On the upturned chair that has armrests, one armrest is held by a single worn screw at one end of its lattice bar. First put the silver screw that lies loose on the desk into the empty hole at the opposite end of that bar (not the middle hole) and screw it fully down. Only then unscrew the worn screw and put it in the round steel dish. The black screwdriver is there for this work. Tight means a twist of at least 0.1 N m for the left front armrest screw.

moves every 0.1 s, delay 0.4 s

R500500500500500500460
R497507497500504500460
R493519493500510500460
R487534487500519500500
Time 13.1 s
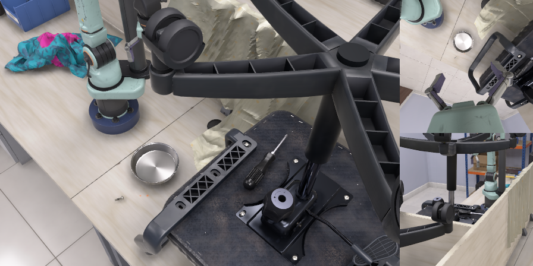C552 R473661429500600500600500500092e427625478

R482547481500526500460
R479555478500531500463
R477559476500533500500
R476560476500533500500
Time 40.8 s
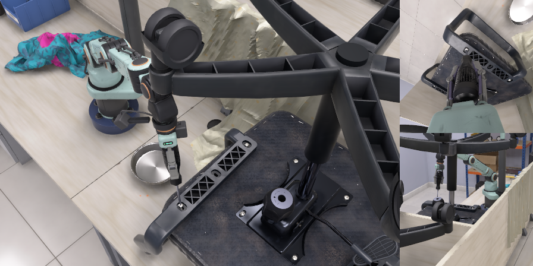C552 R486674364509598482508517598031e453654427

R501502500507572487500e502504498
R501502500507573486500e501502499
R501503500507573486500e500501499
R501503500507573486500e500501499
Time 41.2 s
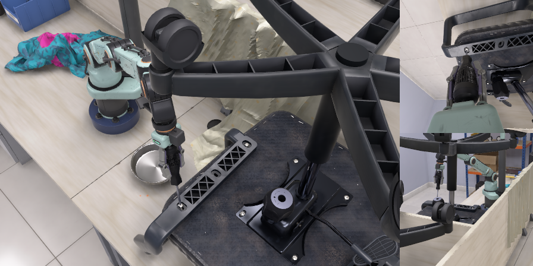C552 R486674364509598482577505563031e455656427

R501502500507572487500e499500499
R501502499507572487500e499501499
R501502499507572486500e499500499
R501503499507572486500e500501499
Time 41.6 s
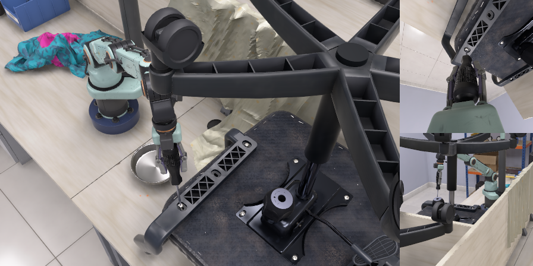C552 R486674364509598482599489489031e456656427

R501503499507572486500e501501499
R501503499507573487500e500501499
R501503499507573487500e501501499
R501503499507573487500e500501500
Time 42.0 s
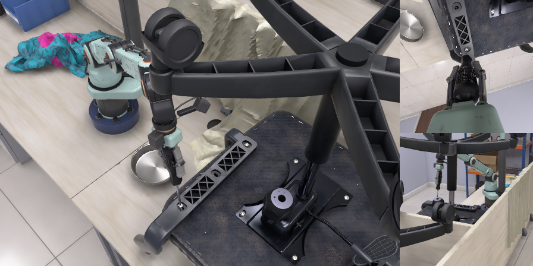C552 R486674364509598482559481422031e456656427

R501503499507572487500e501501499
R501503499506569488500e502504498
R501503499505550491500
R501503499503529495500
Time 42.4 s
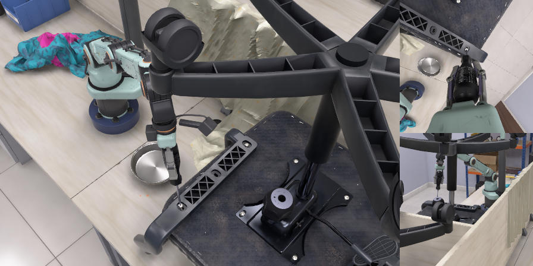C552 R486674364509598482482484403031e456656427

hold
hold
hold
hold
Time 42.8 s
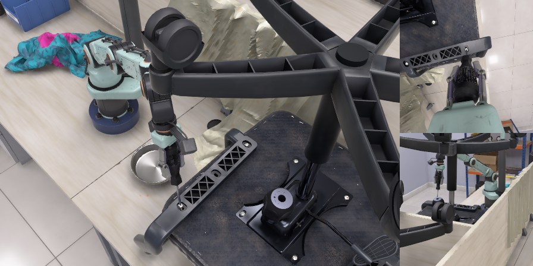C552 R486674364509598482431493428031e456657427

R500499500499500499500
R499496501498496500500
R499496501496476504500
R499496501495453508500
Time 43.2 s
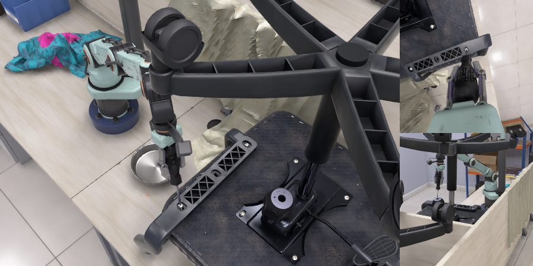C552 R486674364509598482427495432031e456657426

R499498501494435512500
R499499500493427513500
R500499500492424514500
R500500500493424514500
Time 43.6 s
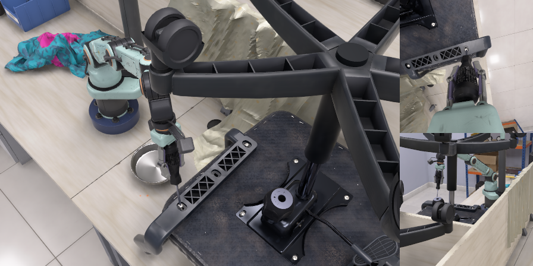C552 R486673364509598481436491424031e456655428

R500500500493424514500
R500500500493423514500
R499500500493423514500e497509491
R499500500492423514500e498504496
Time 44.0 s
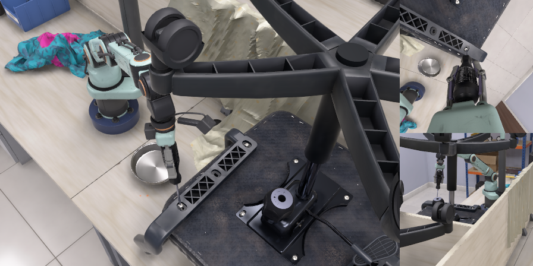C552 R485673364510598481512480403031e452652429

R499500500492423515500e499500499
R500500500492423515500e500500500
R500499500492423515500e500501500
R500500501493423515500e500500500
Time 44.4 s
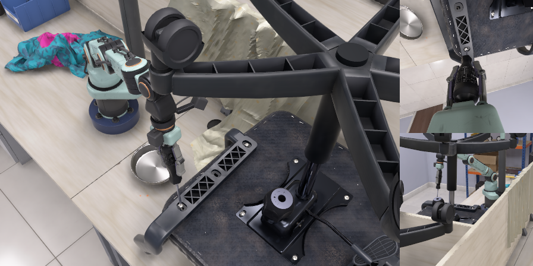C552 R485673364510598482589483457031e451655425

R500500501493423515500e500500500
R500500500493423515500e500500500
R500499500493423514500e500501499
R500500500492423514500e500500500
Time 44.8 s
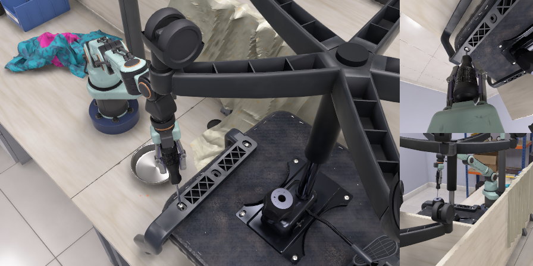C552 R485673364510598481595496530031e451655425

R500500500492423514500e499499500
R500500500492423515500e500499500
R500499500492423515500e501500500
R500499500492423515500e501500500
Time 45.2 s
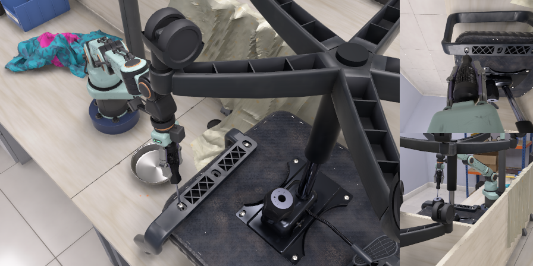C552 R485673364510598482529515595031e451655425

R500500500493422515500e500500500
R500500500493422515500e500500500
R500500500493422515500e500500500
R500499500493427514500e499500500
